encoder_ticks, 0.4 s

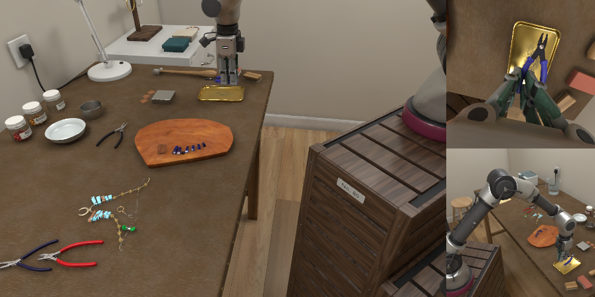R joints -37 39 96 -1 45 -8, 777 217 71, 0 -1 -100, 71 -70 1, 10. Camera -24 717 520, 68 -39 -61, -53 -85 -4
1630,2488,3145,2041,2560,1952,10

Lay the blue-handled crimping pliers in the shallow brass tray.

1634,2531,3141,2049,2524,1949,0
